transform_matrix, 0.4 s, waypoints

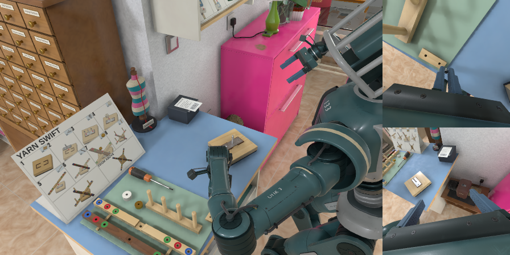R 399 -290 237, 59 49 -64, 64 -77 0, 110. L 330 314 49, 0 0 -100, 48 -88 0, 10. Base. Camera -50 834 909, 52 -57 -64, -77 -64 -6
right matrix: 0.490 0.643 0.588 0.399 0.416 -0.766 0.491 -0.290 0.766 0.004 -0.643 0.237; gripper: 0.110
left matrix: 0.876 0.481 0.000 0.330 0.481 -0.876 0.004 0.314 0.002 -0.003 -1.000 0.049; gripper: 0.010
base: 0.000 0.000 0.000

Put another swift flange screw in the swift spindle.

right matrix: 0.491 0.643 0.588 0.399 0.416 -0.766 0.490 -0.290 0.765 0.004 -0.644 0.237
left matrix: 0.872 0.489 0.000 0.376 0.489 -0.872 0.002 0.165 0.001 -0.002 -1.000 0.072; gripper: 0.007
